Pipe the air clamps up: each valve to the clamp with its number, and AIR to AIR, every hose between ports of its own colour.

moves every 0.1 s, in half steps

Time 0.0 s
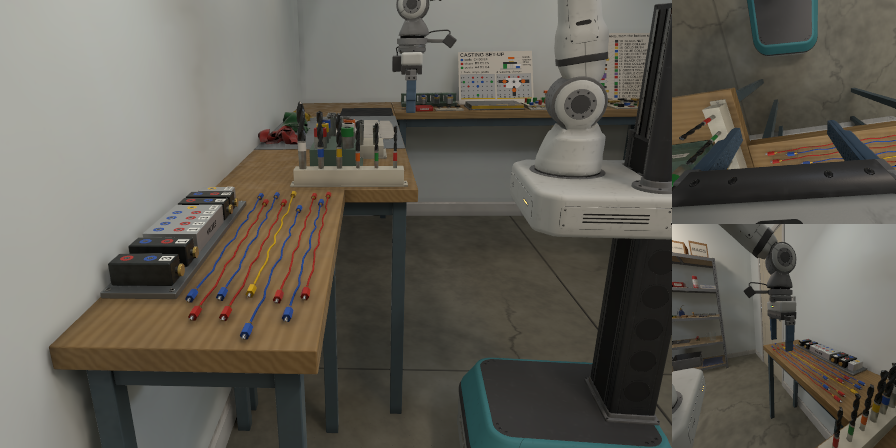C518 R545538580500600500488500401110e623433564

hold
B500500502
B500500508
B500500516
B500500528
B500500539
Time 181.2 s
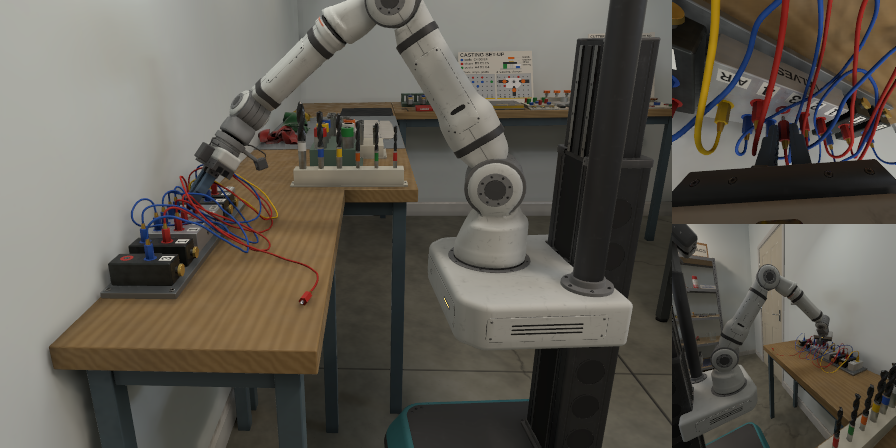C518 R422577522445576464554499416013e527480524

R500526500500500500500
R502528499
R499534498504500495500
R499544498507500492500
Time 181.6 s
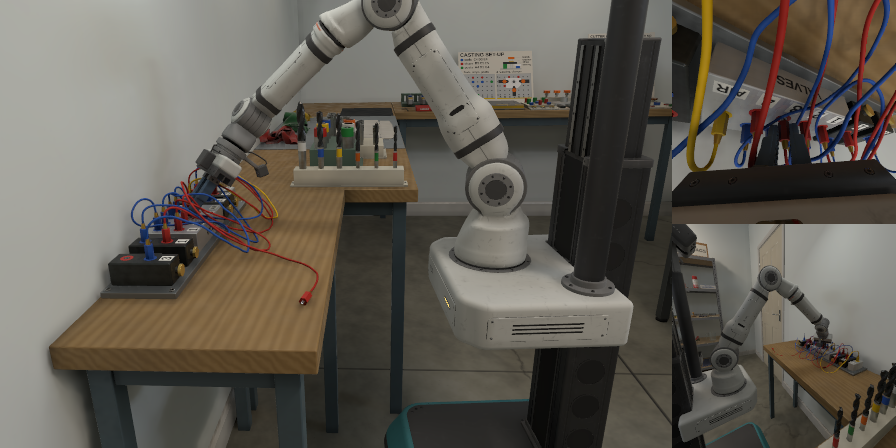C518 R422580522445576465554500416013e525481525

R499554498506500487500
R499554498
R500542500
R500528500502500495500
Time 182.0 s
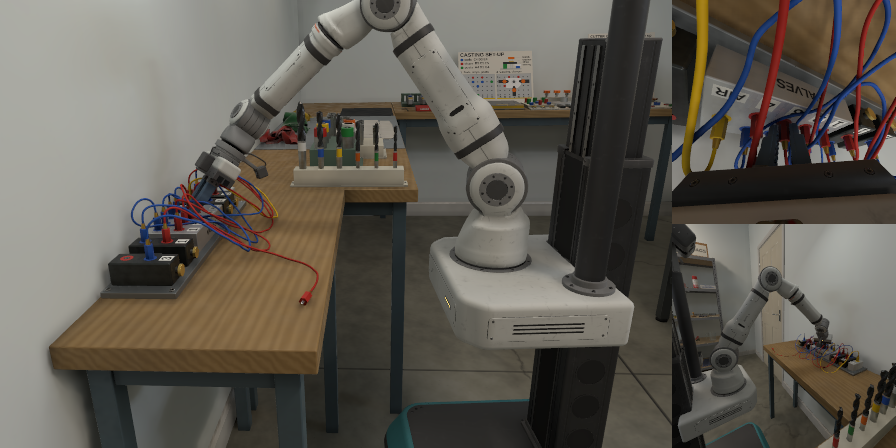C518 R422581522446577466554500416013e524482524

R500512500499500498500
R501504502500500500500
R503498501498500501500
R501496502
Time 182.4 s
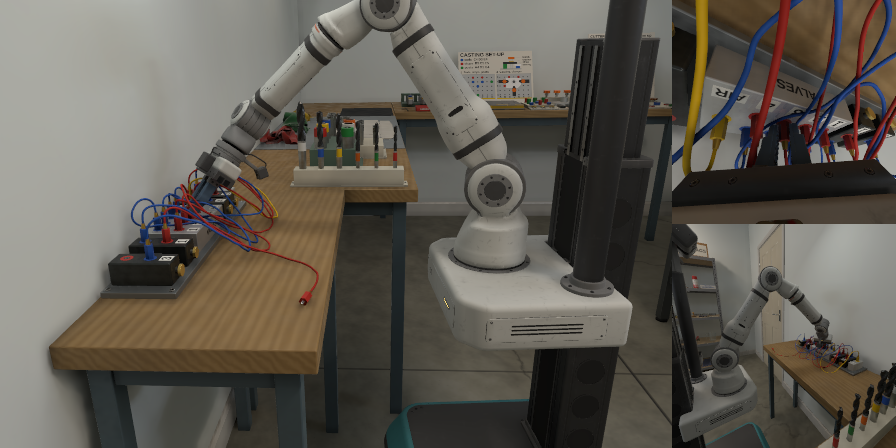C518 R422581522445576465554500416013e525481524

hold
hold
R501496502500500500510
R501496502500500500505
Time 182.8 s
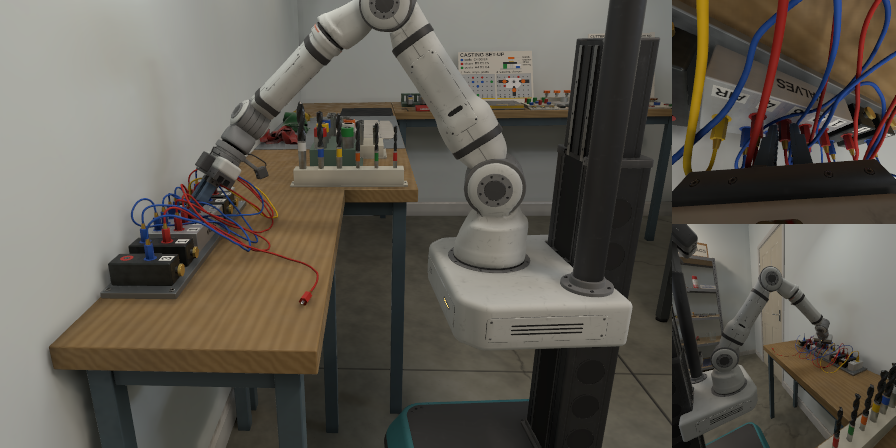C518 R422581522446576465554499416019e525481525

hold
hold
hold
hold
R509488504
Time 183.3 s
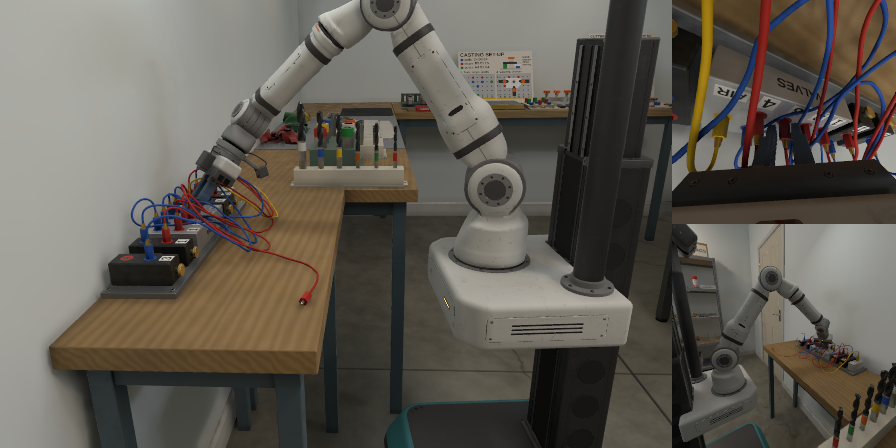C518 R422581522445576465554499416018e525481525

R526466513
R545438527
R563418533499502498500
R573414527493510492500
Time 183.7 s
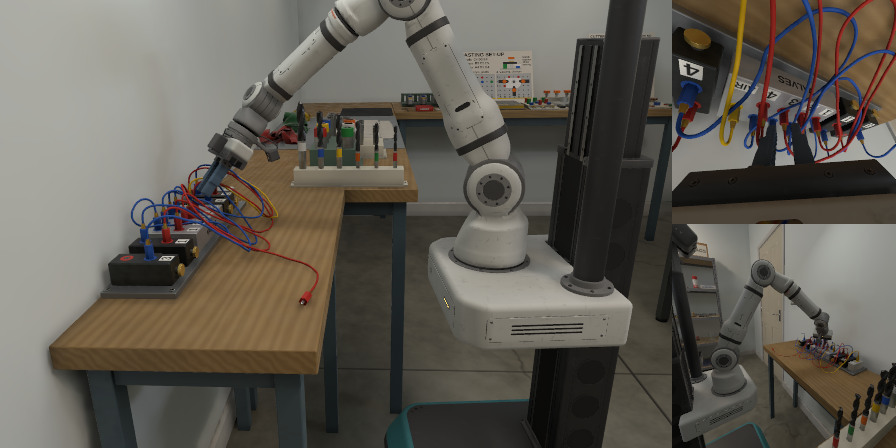C518 R430570527445576465553499415018e536475524

R577422509485524478500
R574438488477536467500
R570456469475540464500
R567472455475540464500
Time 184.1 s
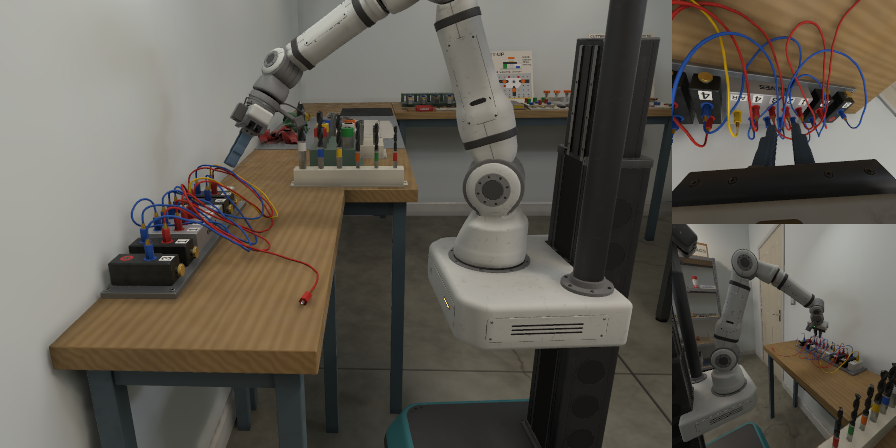C518 R445557526452581465532479408018e552469520

R562480447475538464500
R555488443474538462500
R551492444474540462500
R549496445473540465500
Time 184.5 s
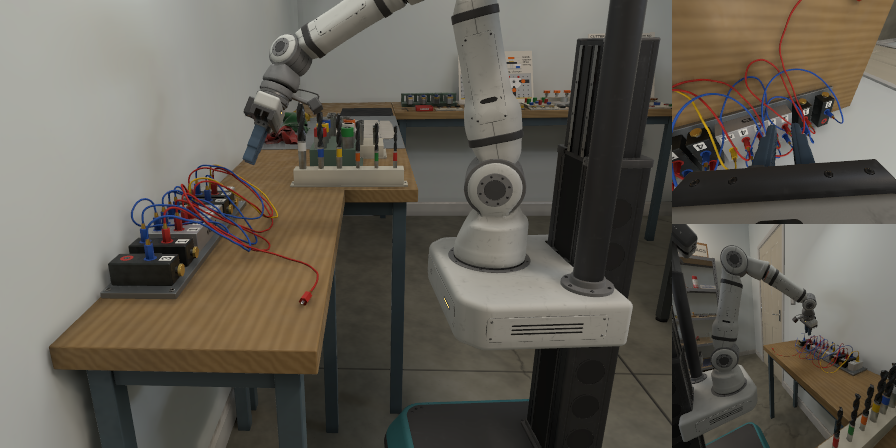C518 R457554515464585462498459409018e560467516

R548496443473540465500
R545498442473540465500
R543500441475538464500
R542502444475538464500
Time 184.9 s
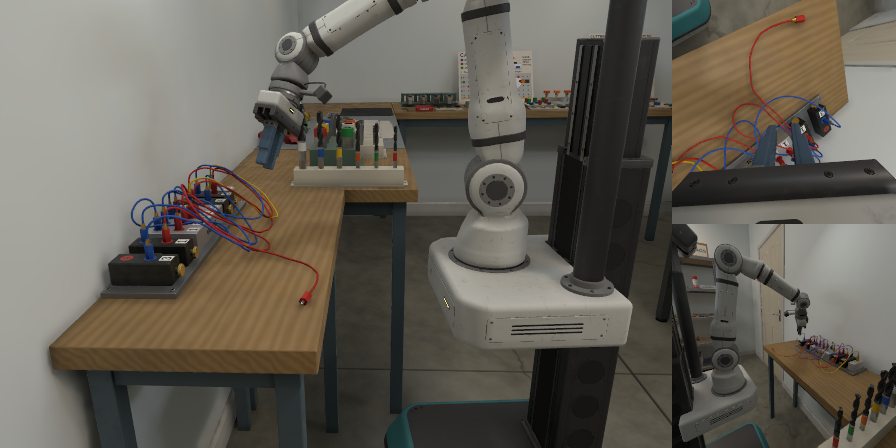C518 R466554503474586455462449423018e565466514

R542504444475540464500
R544504443473540465500
R543504441473540465500
R541508442473538465500
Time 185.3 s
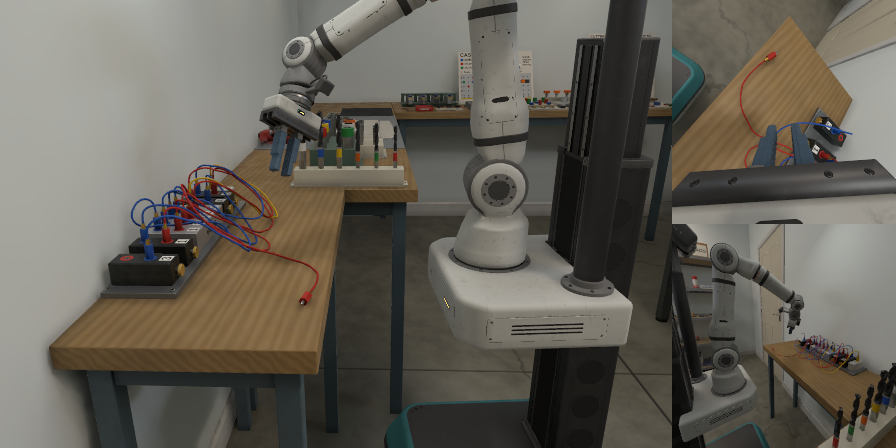C518 R475555491481582446430451448018e568466513

R543510441475538464500
R543512441476538465500
R543516439476540465500
R541524438473540465500
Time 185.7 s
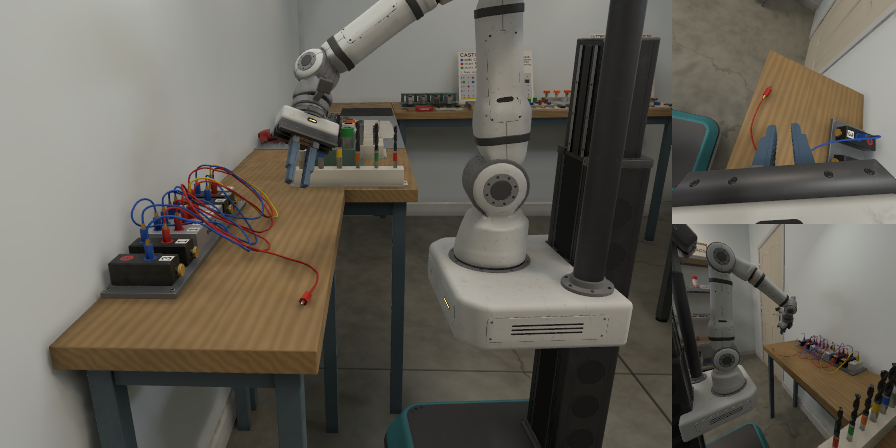C518 R484557479485576437409465478018e572466512

R540532436473540465500
R533546440473538465500
R527564446475538464500
R514580455478534469500
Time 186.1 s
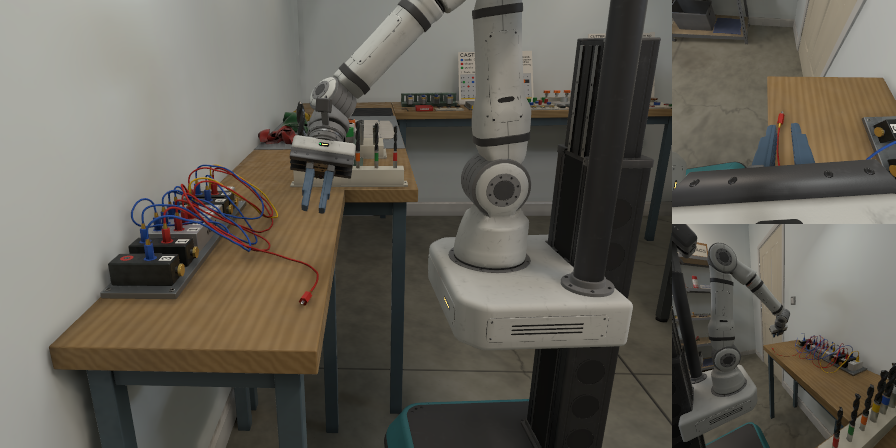C518 R491566467485568428401488510018e569466511

R505588465485524478500
R501582477491514489500
R498566485
R500542491
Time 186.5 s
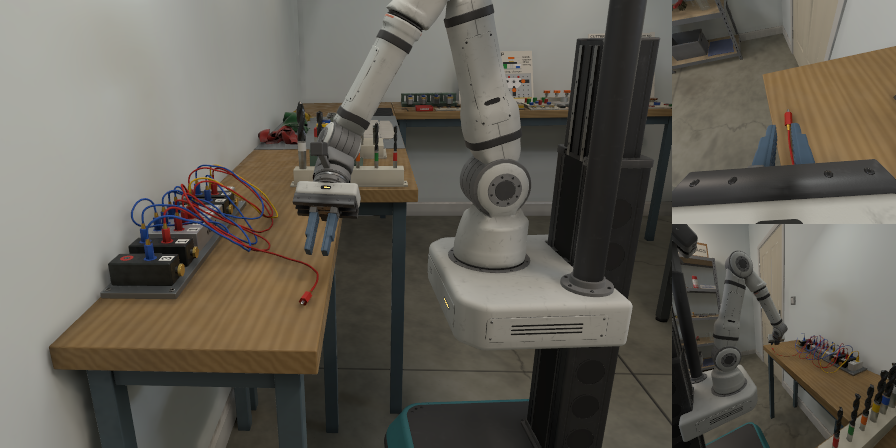C518 R491583461483564425403500522018e553469509

R500520496500500500500
hold
hold
hold
hold
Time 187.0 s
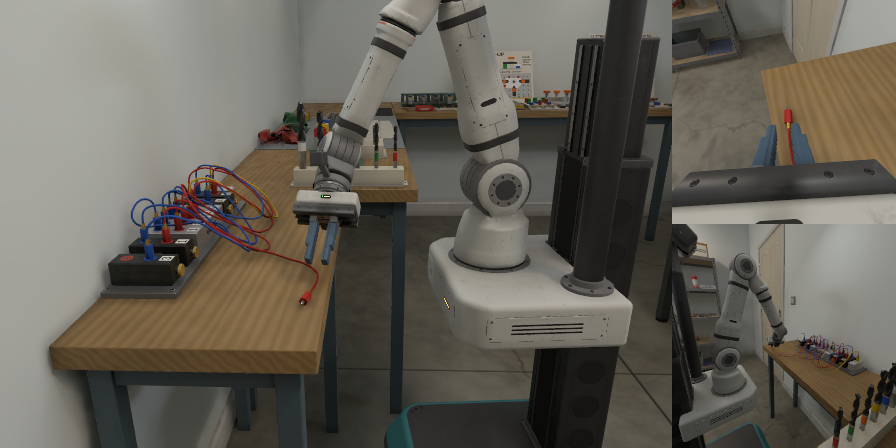C518 R491585461483564425403500522018e550469509

R487518473500500500505
R476538449502500499500
R476552445
R485546462
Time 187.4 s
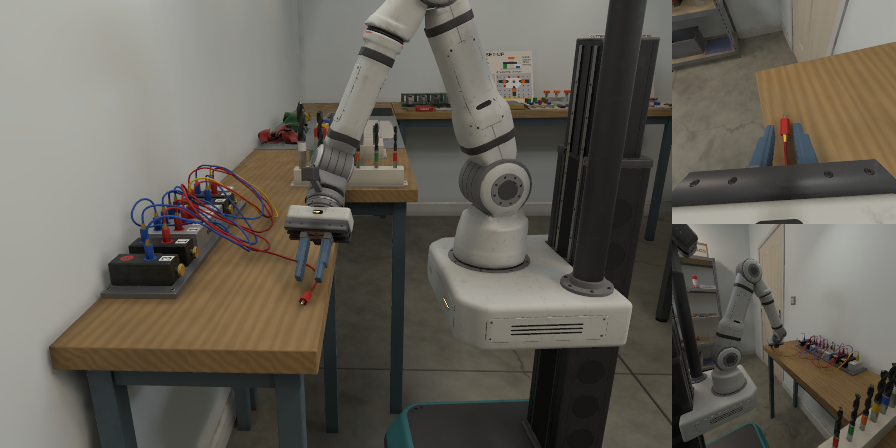C518 R487592453483564425402500522023e541473505

R495534480
R498522492
R499510498
hold
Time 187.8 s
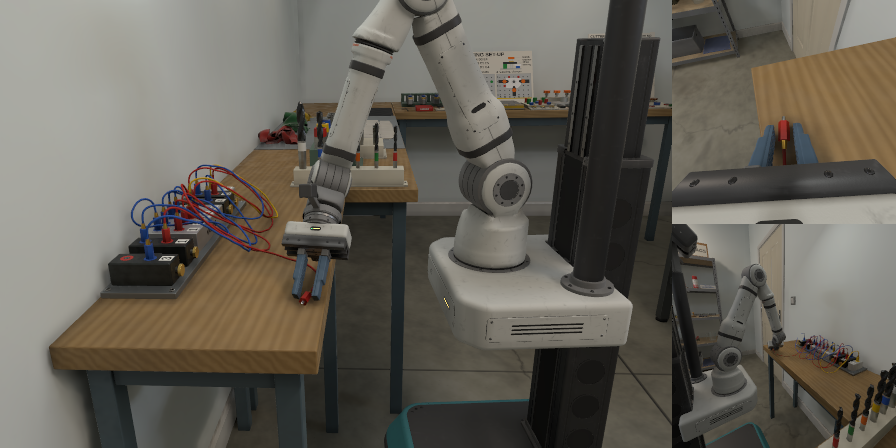C518 R487596450483564425403500522023e535475502

hold
R500502500500500500477
hold
hold
R500502500
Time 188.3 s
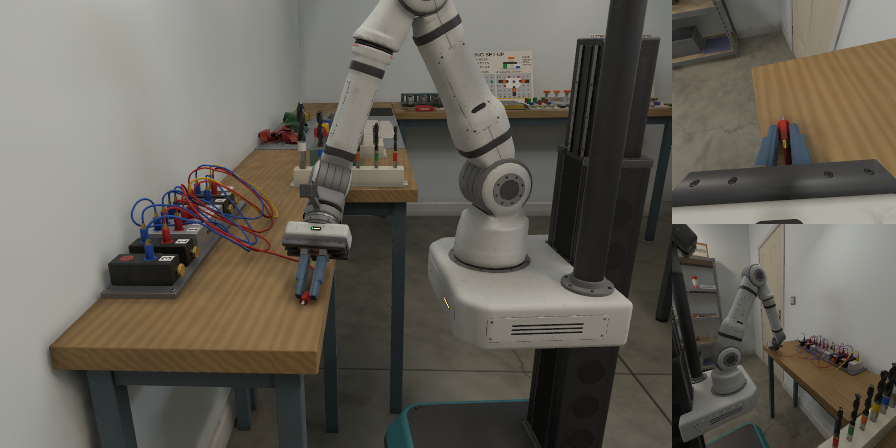C518 R487596450483564425403500522013e535475502

hold
hold
R501486506
R503458514
R504422523510496501500
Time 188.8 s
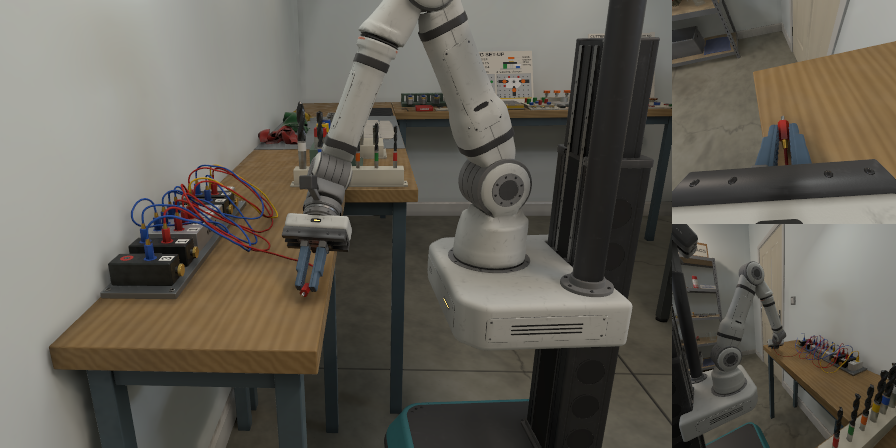C518 R487591452483564425402500522013e539474504

R502398531528490505500
R485394534543484508500
R463404532552480510500
R437424527555480508500
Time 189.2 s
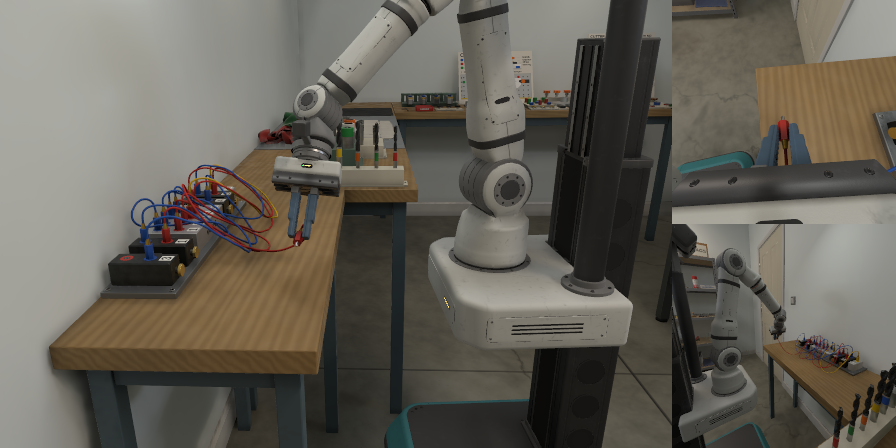C518 R483571458487583446401490509013e561467508

R422442521556480510500
R416458518556480510500
R415468516556480510500
R413474513556480510500
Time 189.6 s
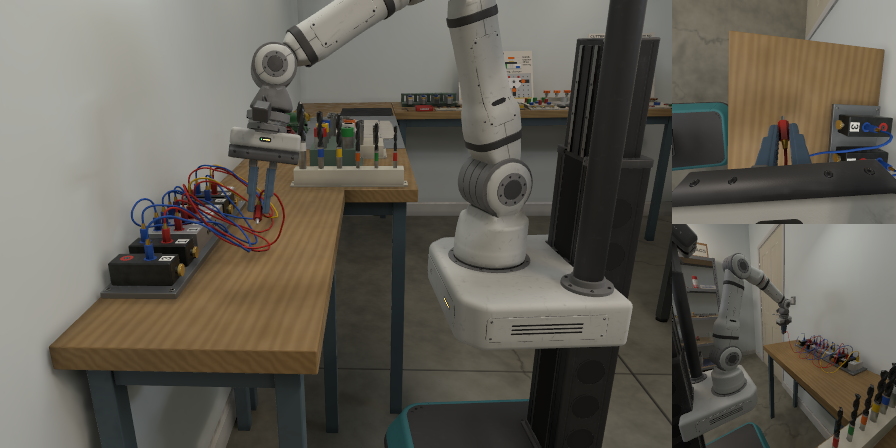C518 R466562462487597480402484489013e555468504

R412480511556478510500
R412484511556478510500
R410486512556478510500
R409486510557478511500
